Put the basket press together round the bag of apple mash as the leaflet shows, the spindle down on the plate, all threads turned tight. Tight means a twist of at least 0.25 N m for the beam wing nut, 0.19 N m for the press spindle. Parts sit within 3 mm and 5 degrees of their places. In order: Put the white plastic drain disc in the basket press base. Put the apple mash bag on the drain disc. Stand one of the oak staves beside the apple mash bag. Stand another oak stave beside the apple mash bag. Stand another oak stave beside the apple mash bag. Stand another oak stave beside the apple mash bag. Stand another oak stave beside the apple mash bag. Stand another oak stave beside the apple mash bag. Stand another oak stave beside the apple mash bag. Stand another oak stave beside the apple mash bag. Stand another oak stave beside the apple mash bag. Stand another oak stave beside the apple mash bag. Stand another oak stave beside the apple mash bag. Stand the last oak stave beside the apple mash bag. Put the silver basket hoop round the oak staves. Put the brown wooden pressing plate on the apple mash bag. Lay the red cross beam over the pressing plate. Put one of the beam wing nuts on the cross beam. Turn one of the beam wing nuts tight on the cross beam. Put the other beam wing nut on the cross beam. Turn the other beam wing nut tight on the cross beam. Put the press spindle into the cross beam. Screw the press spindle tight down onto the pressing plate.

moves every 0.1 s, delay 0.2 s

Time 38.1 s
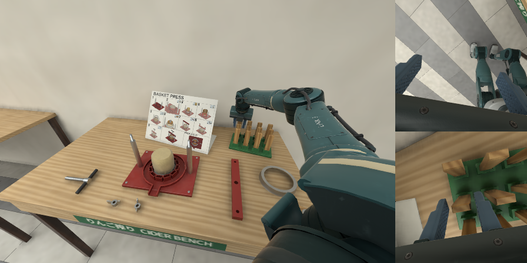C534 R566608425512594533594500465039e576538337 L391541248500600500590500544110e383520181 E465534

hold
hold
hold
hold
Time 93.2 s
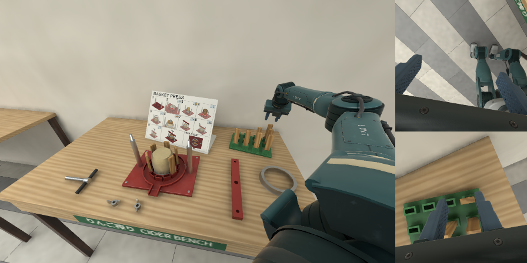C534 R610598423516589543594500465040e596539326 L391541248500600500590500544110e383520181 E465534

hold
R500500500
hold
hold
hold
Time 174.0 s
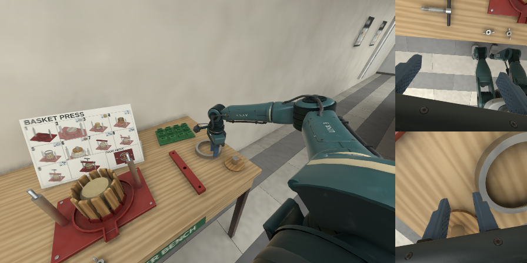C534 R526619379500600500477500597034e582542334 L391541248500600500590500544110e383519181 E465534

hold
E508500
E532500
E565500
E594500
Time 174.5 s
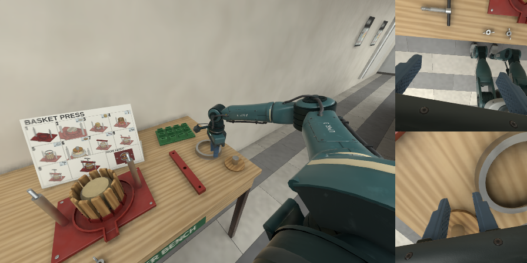C534 R529619379500600500479500598034e584542333 L391541250500600500590500543110e383519183 E466534

E606500
E596500
E567500
hold
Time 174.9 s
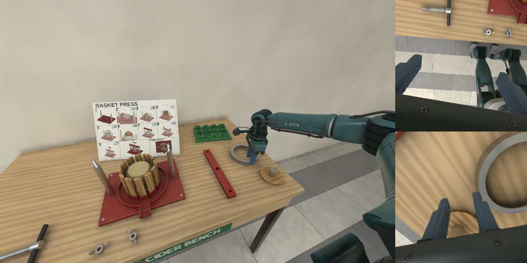C534 R583619359500600500516500599034e618542297 L408541291500600500600500506110e375519231 E487534

hold
hold
hold
hold
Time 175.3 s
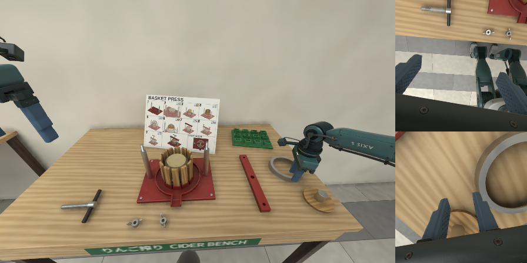C534 R605619344500600500533500594034e628542276 L421541307500600500599500489110e378519254 E498534

hold
R506503510
R511507520
R512510522
R510512517500499500500
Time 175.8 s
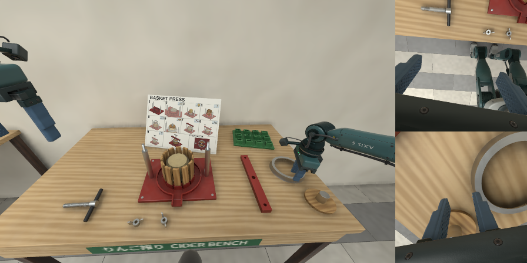C534 R608620348500600500533500594034e626543279 L421541307500600500599500489110e378519254 E498534

R506514510
R502515504
R500510501
hold
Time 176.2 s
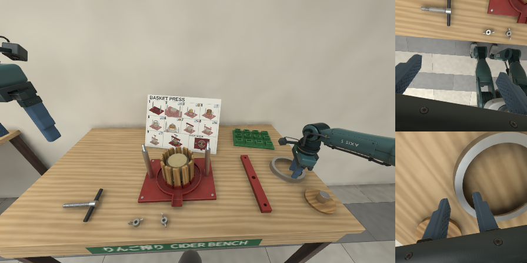C534 R610626353500600500533500595034e623546283 L421541307500600500599500489110e378519254 E498534

R500500500
hold
R500501500
R498505498
R497509497
R498510498
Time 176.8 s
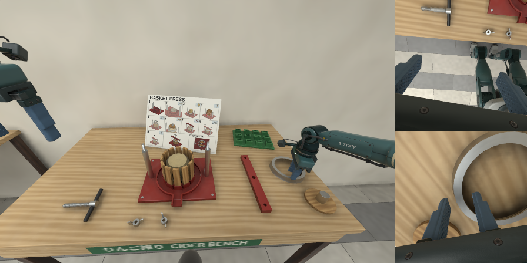C534 R610627353500600500533500595034e622547283 L421541307500600500599500489110e378519254 E498534

R499509500
R500506500
hold
hold
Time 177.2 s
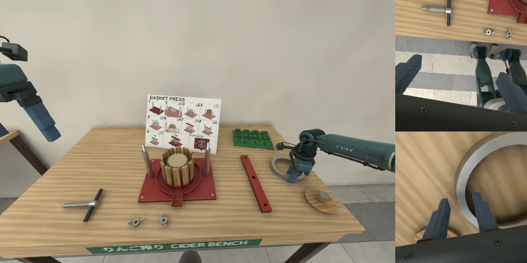C534 R610631352500600500533500595034e622548284 L421541307500600500599500489110e378519254 E498534

R500500500500500500466
hold
hold
hold
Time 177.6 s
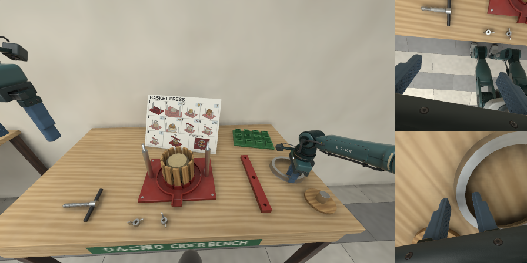C534 R610631352500600500533500595023e622548284 L421541307500600500599500489110e378519254 E498534

hold
hold
R499497500
R500487500
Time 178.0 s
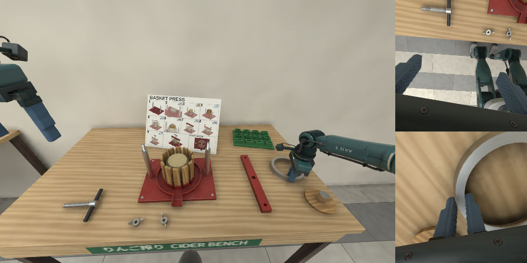C534 R610631352500600500533500595014e622548284 L421541307500600500599500489110e378519254 E498534

R500473501
R498458501
R495450500
R489448499
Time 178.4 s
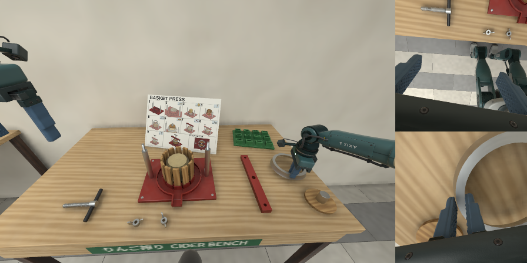C534 R609621352500600500533500595014e624544282 L421541307500600500599500489110e378519254 E498534

R482450498500501499500e501480498
R472455498e498481501
R464461497500501500500e495484505
R458469496500501500500
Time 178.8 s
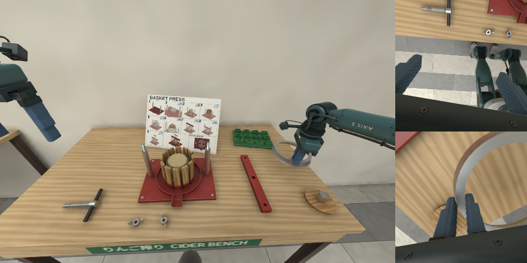C534 R601600351500600500534500594014e624536281 L421541307500600500599500489110e378519254 E498534

R454475496500501500500
R451480496500501500500
R449484496500502500500
R448485495
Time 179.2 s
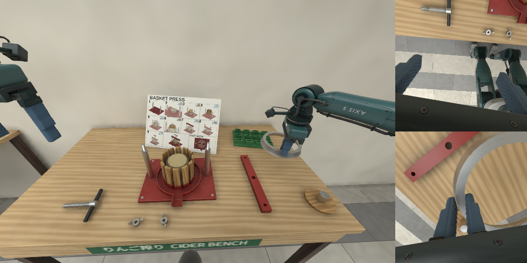C534 R579588349501600499536500593014e620532286 L421541307500600500599500489110e378519254 E498534

R449486495501501500500e479490518
R449485496501502500500e476487518
R449486496
R449486496500502500500
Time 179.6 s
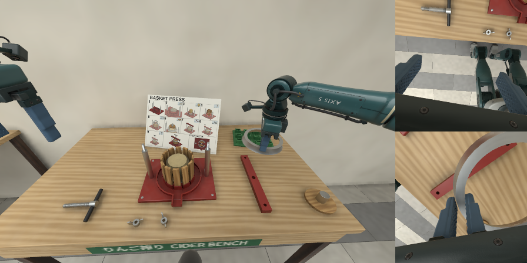C534 R559583348501600500538500593014e611528294 L421541307500600500599500489110e378519254 E498534

R449486495500502501500
R450485495501502501500
R449485496501502500500
R449486496
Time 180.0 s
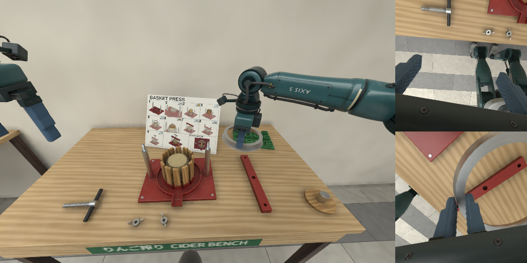C534 R537577346500600500541500591014e597524301 L421541307500600500599500489110e378519254 E498534

R449486496500501500500
R449485495501502500500e458488509
R449486495501502500500e457488506
R449488495
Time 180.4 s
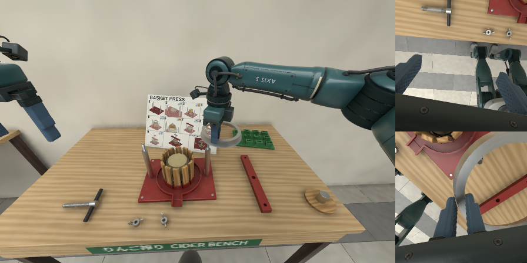C534 R512570344501600500543500590014e579520307 L421541307500600500599500489110e378519254 E498534

R449490496501501500500
R449498496501502500500
R450509496
R459525496
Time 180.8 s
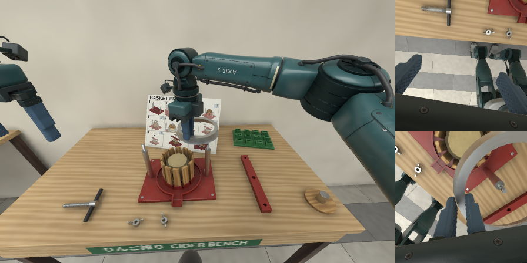C534 R490568342501600500545500589014e559518308 L421541307500600500599500489110e378519254 E498534

R469538497501501500500
R482546499
R492546500
R498538500
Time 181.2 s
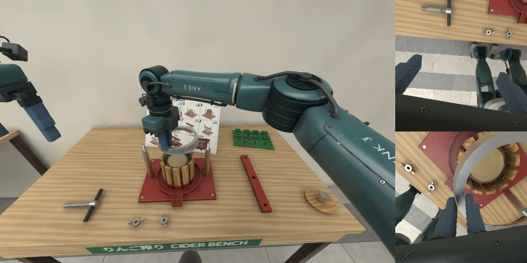C534 R479584341501600500546500589014e546526308 L421541307500600500599500489110e378519254 E498534

R499527500
R500513500500500500500
hold
R501499500
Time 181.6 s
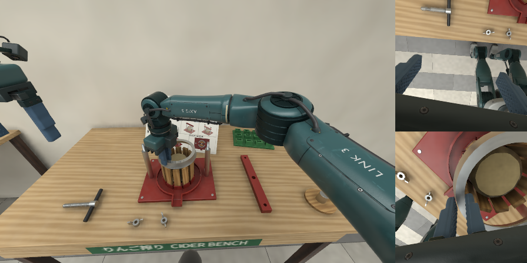C534 R478594341500600500546500589014e545532309 L421541307500600500599500489110e378519254 E498534

hold
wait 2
R500501500501500500500
R499502501
R498504502501500500500
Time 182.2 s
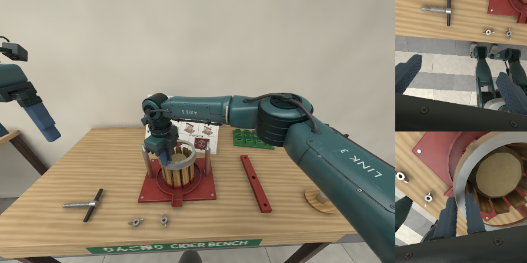C534 R478594341500600500546500589014e546532309 L421541307500600500599500489110e378519254 E498534

R498504502
R499504502501500500500
R499504502
R499504501501500500500
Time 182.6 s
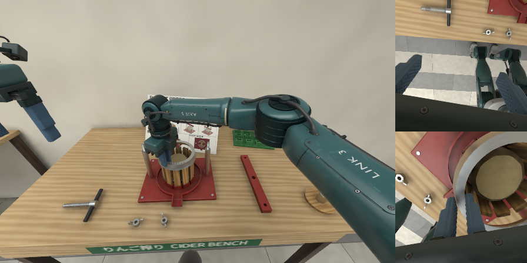C534 R478596342500600500546500589014e545533309 L421541307500600500599500489110e378519254 E498534

R500504500
R500504500501500500500
R500505500
R500505500
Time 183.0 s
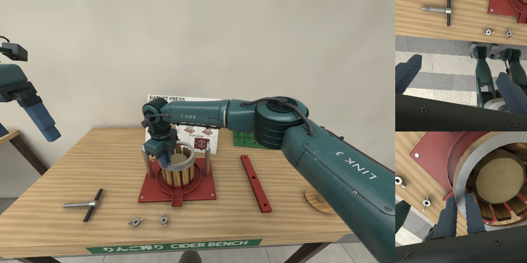C534 R477598342500600501546499589014e545534309 L421541307500600500599500489110e378519254 E498534

R500504500
R500504500
R500504500
R500504500
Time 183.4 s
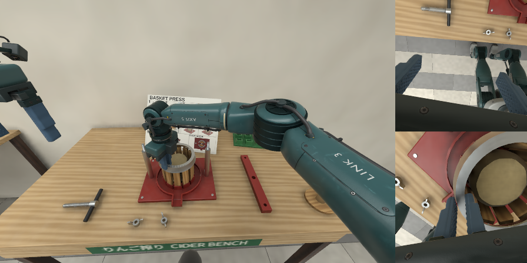C534 R477601342500600501546499589014e545535309 L421541307500600500599500489110e378519254 E498534

R500504500
R500503500
hold
R500501500
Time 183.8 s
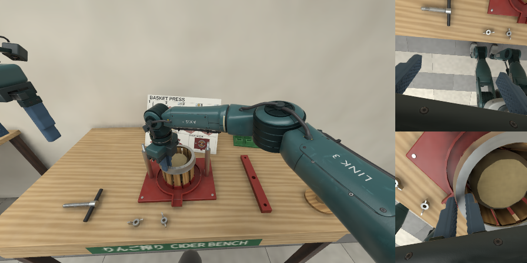C534 R477602342500600502546499589014e544536310 L421541307500600500599500489110e378519254 E498534

hold
hold
hold
R500500500500500500512
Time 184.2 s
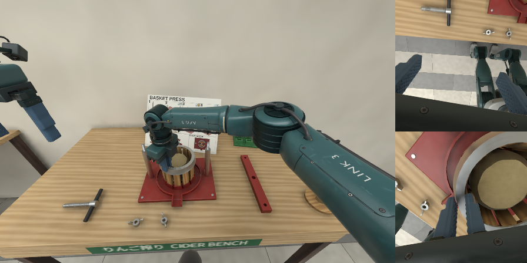C534 R477603342500600501546499589014e544537310 L421541307500600500599500489110e378519254 E498534

hold
hold
hold
R501498500
R503488500
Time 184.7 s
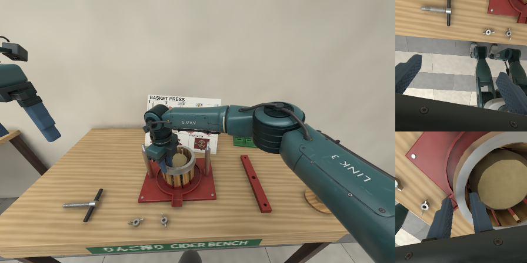C534 R477603342500600501546499589026e544537310 L421541307500600500599500489110e378519254 E498534

R508479500500499500530
R523479499500497501500
R539485497500495502500
R549493497500494502500
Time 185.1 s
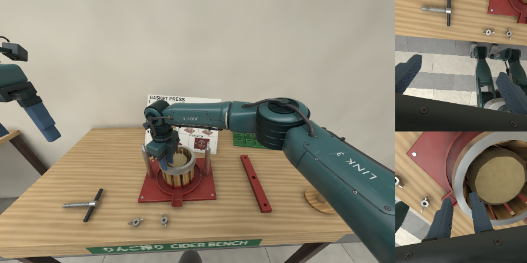C534 R482596342499600502544499590034e551532310 L421541307500600500599500489110e378519254 E498534

R552501496501493502500e555494499
R553506496501491502500e555497495
R553508496500491502500
R554508496500490502500
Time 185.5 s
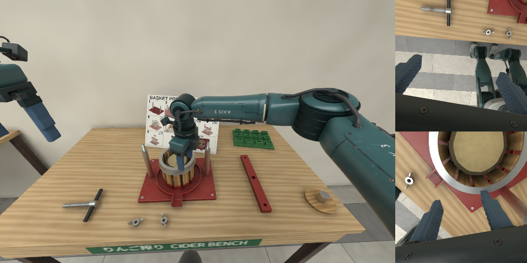C534 R504595340496600503535498594056e575530310 L421541307500600500599500489110e378519254 E498534

R553509496500490502500
R552509496500490502500
R552508496500489503500
R552508496500489503500
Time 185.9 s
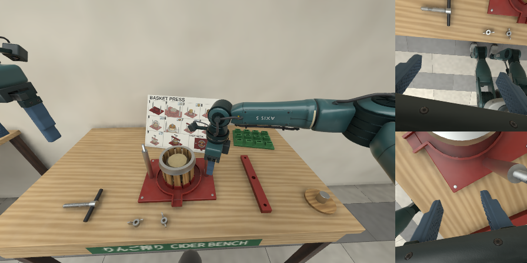C534 R527599338492600503520499598056e597532303 L421541307500600500599500489110e378519254 E498534

R553509496500489503500
R552509496499488502500e537505470
R551508495499488502500e532504470
R551507496500489503500e530505468
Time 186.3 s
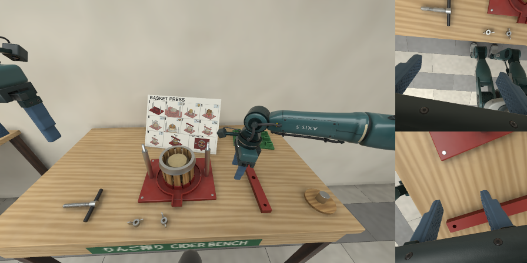C534 R549603336487599501503499600056e615536291 L421541307500600500599500489110e378519254 E498534

R552508495500489503500
R553508496499489503500
R553508496499489503500
R552508496499489502500
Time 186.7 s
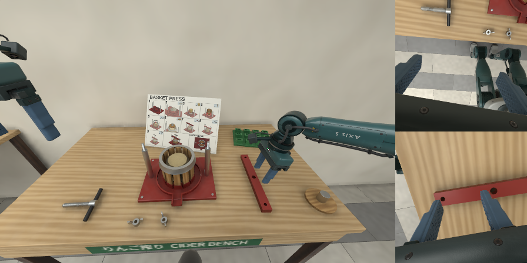C534 R569605334483598499488499599056e627538277 L421540307500600500599500489110e378519254 E498534

R552509495499489502500
R553509495499490502500
R553508496499491502500e508501484
R552509496499491502500e505500489
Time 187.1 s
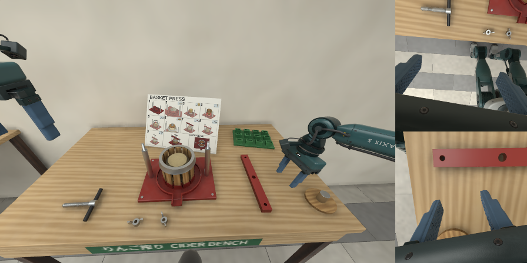C534 R592608332479598494473500596056e633541267 L421540307500600500599500489110e378519254 E498534

R551510496500491502500e503502493
R550513495499493501500e502504495
R546515496499494501500e500503500
R530518498
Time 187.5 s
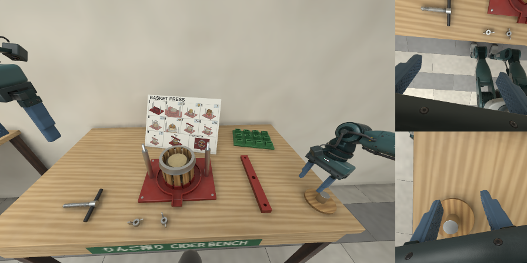C534 R615613330477597490461500592056e635542263 L421541307500600500599500489110e378519254 E498534

R514518499500498500500
R504511500
R501503500
hold
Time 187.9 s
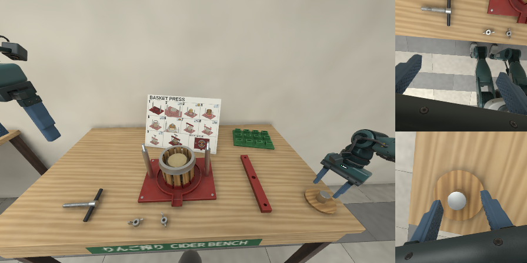C534 R626620329476596488456500590056e634544265 L421541307500600500599500489110e378519254 E498534

hold
R501504496
R501509492
R501514494
R500516498
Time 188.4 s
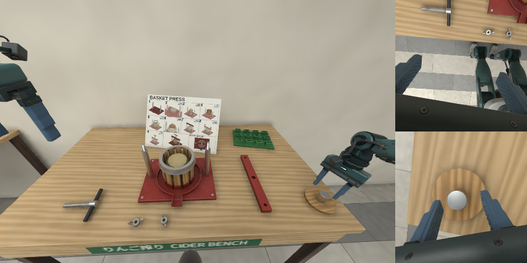C534 R626622328477597488456500590056e634544264 L421541307500600500599500489110e378519254 E498534

R499515500
R500512499
R500507499
R500503500
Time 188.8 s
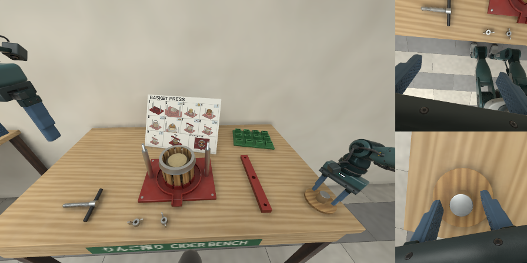C534 R626628327476596488456500590056e634546265 L421541307500600500599500489110e378519254 E498534

hold
R500500500501500500460
R500499500501500500460
R501499500500500500463
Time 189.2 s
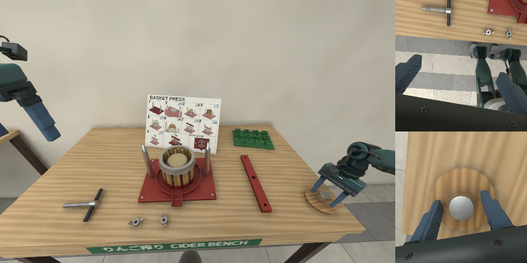C534 R626629327477597489456500590056e634546265 L421541307500600500599500489110e378519254 E498534

hold
hold
hold
R499499500
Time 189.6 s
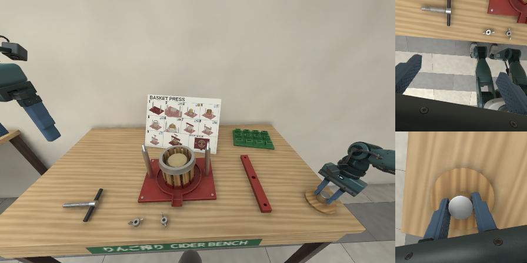C534 R626629327477597489456500590031e634546265 L421541307500600500599500489110e378519254 E498534

R495490500
R487480500
R472476500
R457478500500501500500
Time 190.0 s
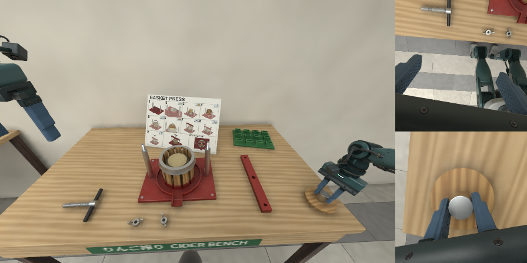C534 R622624327477597489456500590031e634545263 L421541307500600500599500489110e378519254 E498534

R449480499
R448482499500501500500
R447484499500502500500
R447485499e495494515
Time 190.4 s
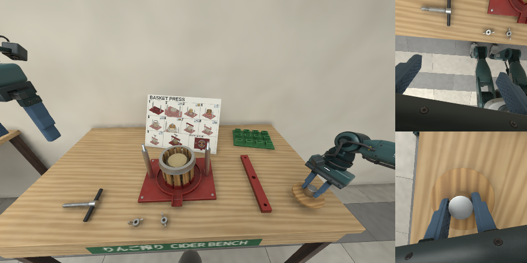C534 R604616327477597490458500591031e635543263 L421541307500600500599500489110e378519254 E498534

R447484500500501501500
R447484500500502501500
R447485499
R447485499500501500500
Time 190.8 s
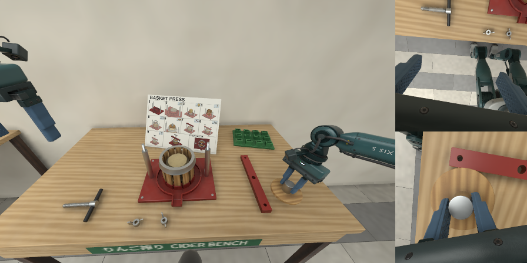C534 R580610327476597490460500592031e632541270 L421541307500600500599500489110e378519254 E498534

R447485499500502500500e483491526
R447485499500502500500
R447484500500502500500
R447484501
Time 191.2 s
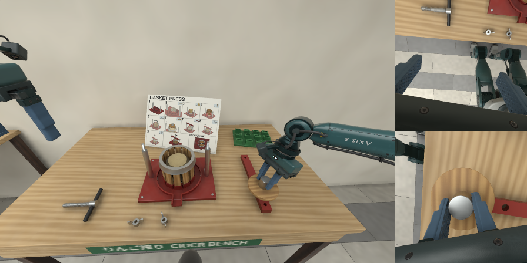C534 R557603326477597491462500593031e624537281 L421540307500600500599500489110e378519254 E498534

R447485503500502501500
R448485506
R448484509500502500500
R448484512500502500500e459488527
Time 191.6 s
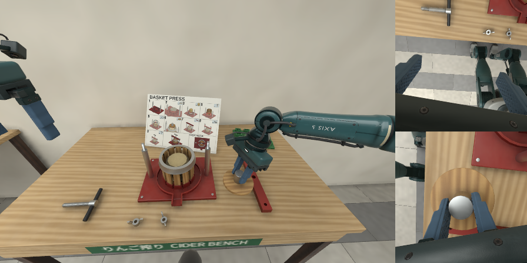C534 R534596328476597491465500594031e611534294 L421540307500600500599500489110e378519254 E498534

R450484516
R452485520501501501500
R453486524501502501500
R455486529
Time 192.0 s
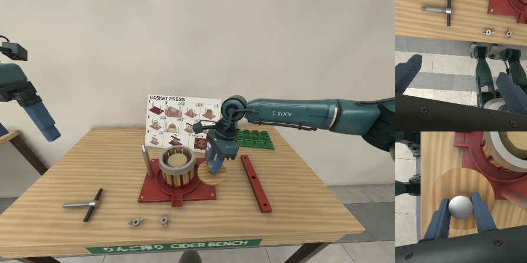C534 R512590335476597492467500594031e592531305 L421541307500600500599500489110e378519254 E498534

R457487533500501500500
R459491535500501500500
R462499533501501500500
R467508528
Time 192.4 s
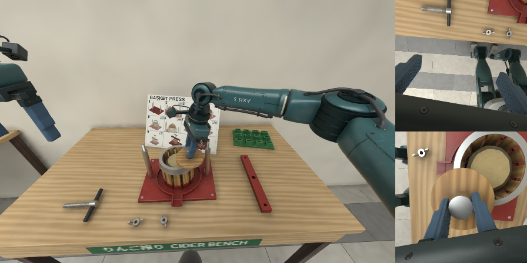C534 R493585348476597491469501595031e569531311 L421541307500600500599500489110e378519254 E498534

R480517518501501500500
R493520509
R500514504
hold
